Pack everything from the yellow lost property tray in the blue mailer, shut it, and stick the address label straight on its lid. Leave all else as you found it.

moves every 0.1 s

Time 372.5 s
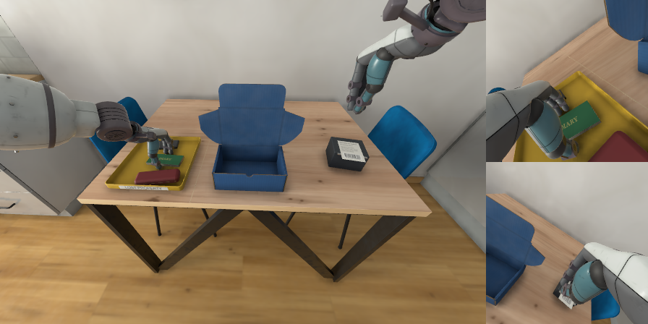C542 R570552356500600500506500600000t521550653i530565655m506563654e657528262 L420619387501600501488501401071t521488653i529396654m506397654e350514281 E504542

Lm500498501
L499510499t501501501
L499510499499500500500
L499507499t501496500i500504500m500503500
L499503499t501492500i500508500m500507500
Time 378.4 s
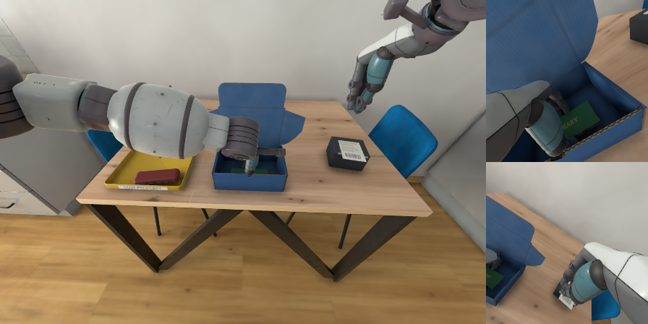C542 R570552356500600500506500600000t521550653i530565655m506563654e657528261 L506619365500600500496500400056t521481653i530405654m505405655e393532321 E504542

Lt500500499i500499500m500499500
Lt500501500i500499500m500498500
Lt500504500i500495500m500495500
Lt500504500i500496500
hold
Lt500501500
hold
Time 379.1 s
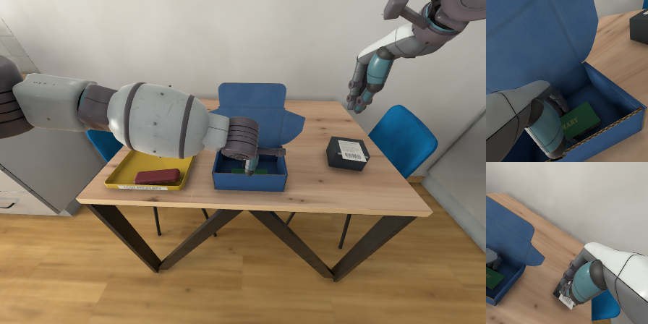C542 R570552356500600500506500600000t521550653i530565655m506563654e657528261 L506619365500600500496500400065t521485653i530400654m505399655e393531321 E504542

hold
L500494500
L500484500
L500473500
L500465500e497482496
Re500499500 L500458499e497480495
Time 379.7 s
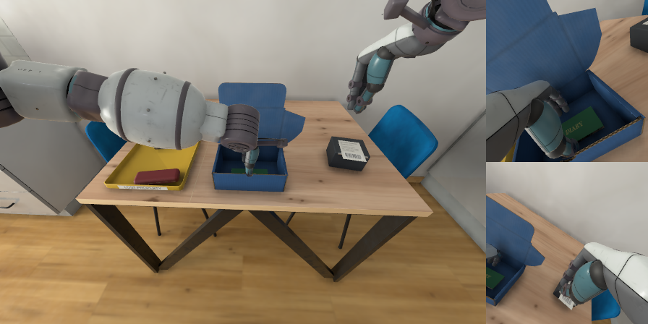C542 R570552356500600500506500600000t521550653i530565655m506563654e657528261 L506609364501600500496500400065t521485653i530400654m505399655e392526319 E504542

Re500498499 L500456497m500501500e496477494
L500458496e498477494
L500468495e498482495
L500479497e499490497
L500491498e498495498
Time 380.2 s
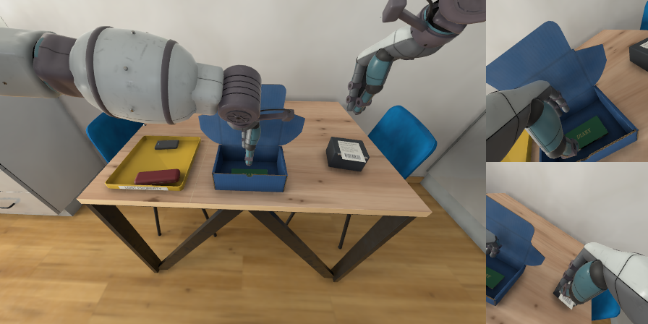C542 R570553356500600500506500600000t521550653i530565655m506563654e657528261 L505592363500600500496500400065t521485653i530400654m505400655e390518317 E504542

hold
hold
L500499501
hold
hold
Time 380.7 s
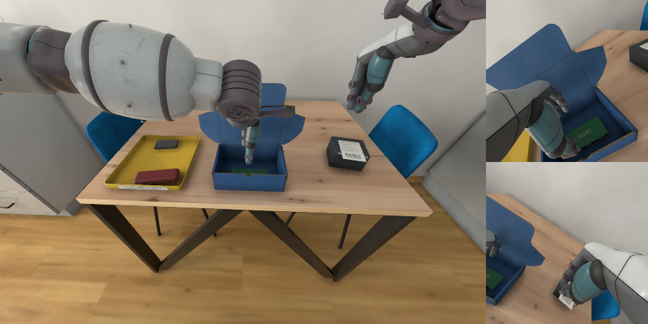C542 R570552356500600500506500600000t521550653i530565655m506563654e657528261 L505591363500600500496500400065t521485653i530400654m505400655e390516317 E504542

L488501500500505501500t500503500i500496500m500496500
L473501500501510501500t500506500i500493500m500493500
L455500500501515500500t500509500i500490500m500490500e449508469
L445500499501518499500t500511500i500489500m500489500e439513459
L440501499500520500500t500512500i500489500m500489500e436514452
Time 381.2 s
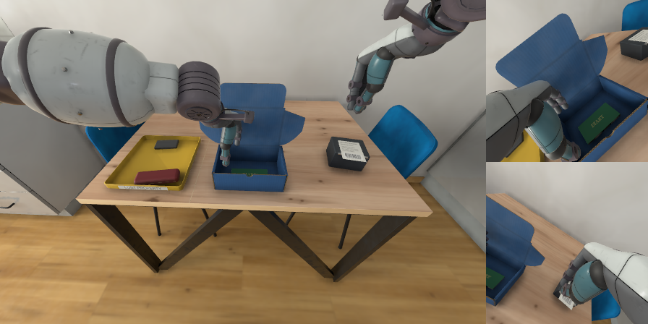C542 R570552356500600500506500600000t521550653i530565655m506563654e657528261 L488591363499600501474501403087t521495653i530388655m505388655e373519306 E504542

L440502499500520500500t501512500i500489500m500489500e441514449
L441502500500520500500t501511500i500491500m500489500e446513447
L441502501501520500500t500510500i500494501m500490500e452514447
L441502502501521500500i500496501e460515450
L442502505500521500500t500503500i500496500e468514456
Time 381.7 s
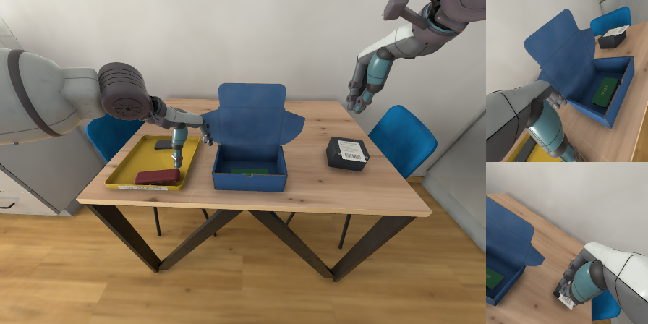C542 R570552356500600500506500600000t521550653i530565655m506563654e657528261 L458592363499600504442502419116t521511652i530375655m505373655e347526281 E504542

L447504512500520501500e478511467
L452504520500520501500e487509480
L457507529500521501500e496510495
L462506538501521500500
L466510544501521501500
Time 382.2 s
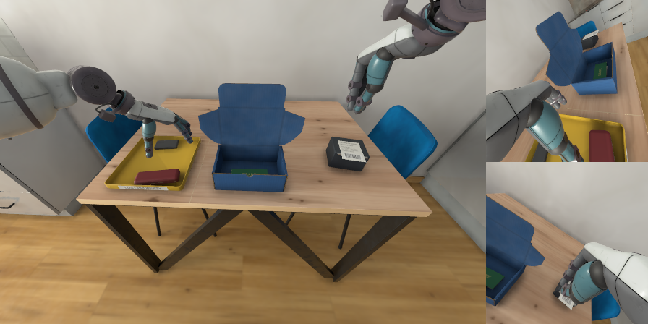C542 R570552356500600500506500600000t521550653i530565655m506563654e657528261 L435595376500600505417503444118t521511653i530373654m505373655e341531272 E504542

L468509549501521501500
L470509551501521501500
L471509552501520501500e526513538
L471509551501520501500
L471509550501520502500
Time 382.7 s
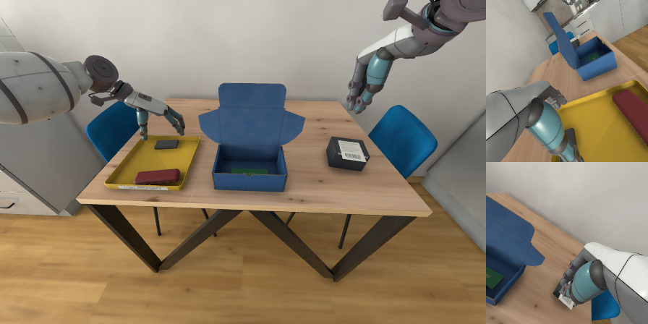C542 R570552356500600500506500600000t521550653i530565655m506563654e657528261 L420599402502600506403503477118t521511653i530373654m505373655e353536289 E504542

L475507542501516502500
L482506531501512502500
L490503516501507502500
L496500506
L499499501501500501500
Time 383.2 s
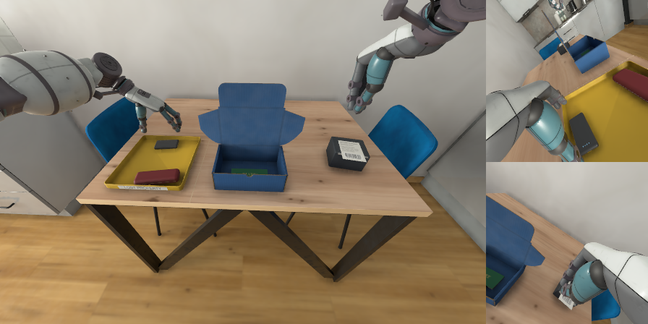C542 R570552356500600500506500600000t521550653i530565655m506563654e657528261 L414602412501600507400502492118t521511653i530373654m505373655e365539302 E504542

hold
L500500500
L500506500
L500516500
L499527500
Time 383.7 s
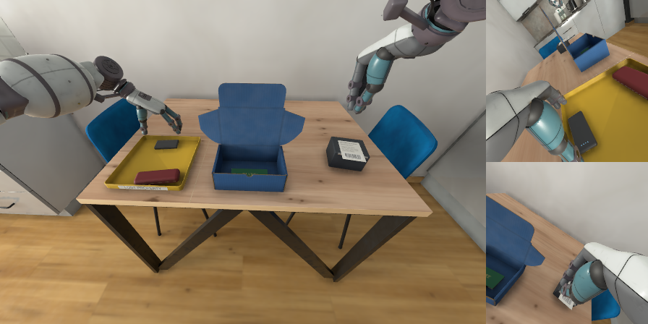C542 R570552356500600500506500600000t521550653i530565655m506563654e657528261 L414605413501600507400501491118t521511653i530373654m505373655e365540302 E504542

L499533500
L499533500
L500531500
L500522500
L500511500
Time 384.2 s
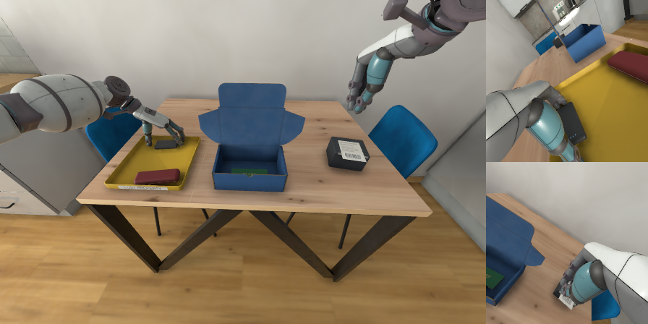C542 R570552356500600500506500600000t521550653i530565655m506563654e657528261 L414619413501600507400502491118t521511653i530373654m506373654e366546303 E504542

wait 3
L500502500m501500500
L500504500
L500505500
L500505500
L500505500m500499500
L500505500499501501500
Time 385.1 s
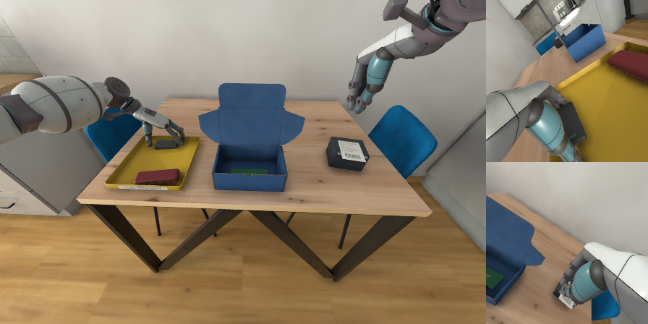C542 R570552356500600500506500600000t521550653i530565655m506563654e657528261 L413620413502600508400502491118t521511653i530373654m506373654e366547303 E504542

hold
hold
L500503500t500496501i500503501m501503501
L500501500t500493501i500507501m500506501
Lt500490500i500510500m500510500
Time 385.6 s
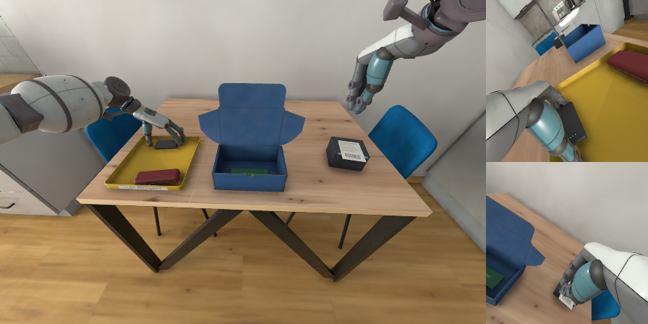C542 R570552356500600500506500600000t521550653i530565655m506563654e657528261 L413619413501600507400502492111t522508653i530378655m506375654e366547303 E504542

Lt500488500i500511499m500512500
Lt500488500i500510499m500512500
Lt500497501i500500501m500499500
Lt500488501i500505501m500502500
Ri500498500 Lt501481501i500510501m500505500
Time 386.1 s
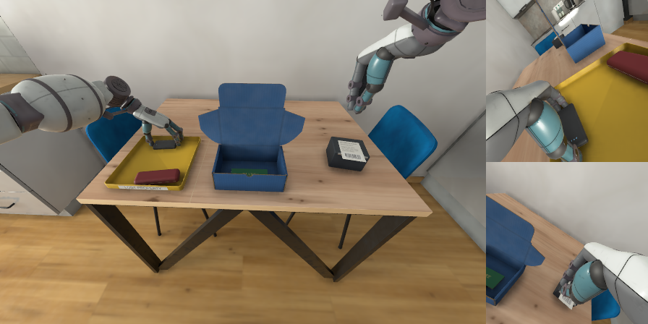C542 R570552356500600500506500600000t521550653i530565655m506563654e657528261 L413619413501600507400501492095t521500653i530385655m506384654e366546303 E504542

Lt501481501i500513501
Ri500498499 L500502500t501481501i500513501m500507500
L500501500m500507500
L500495500
L500485500
